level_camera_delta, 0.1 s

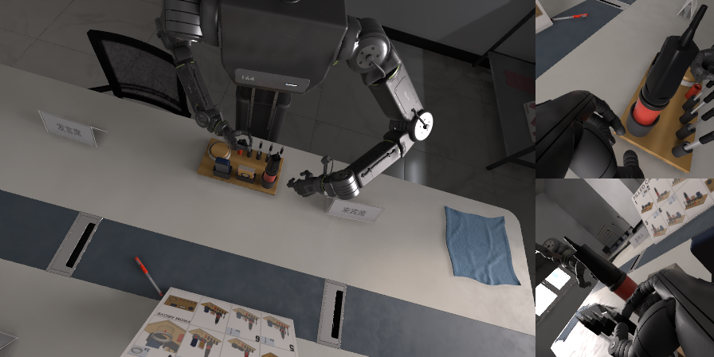R 55 804 492, 100 2 2, 2 7 -100, 1, tips 15 29 90, 16 47 92, 5 37 52, -9 35 47, -18 36 43. L 211 783 350, -8 71 70, 81 -36 46, 11, tips 14 -23 90, 15 -56 91, 5 -36 62, -8 -33 56, -17 -33 50. Base. Camera 935, 12 91 39, 99 -14 0

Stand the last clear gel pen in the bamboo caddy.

R500503501500500500499t501505498i501495498m500500500r500500500l500500500 L500500500500500500501t500500500i500500500m500500500r500500500l500500500 B500500500
